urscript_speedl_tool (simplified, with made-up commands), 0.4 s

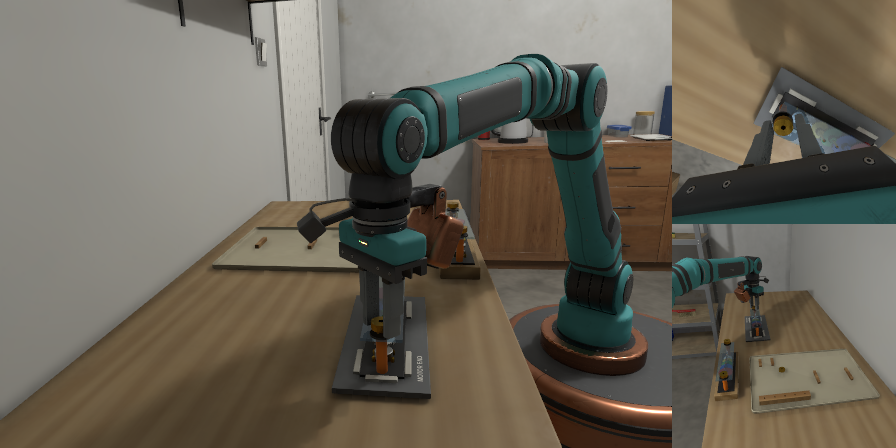R 44 275 520, 0 100 0, -54 0 84, 31. Camera 1160, -1 27 96, 100 5 0

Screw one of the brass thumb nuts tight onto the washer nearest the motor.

speedl(in_tool([0.001, -0.001, -0.001, -0.01, 0.00, 0.28]), a=5)
rq_move(255)
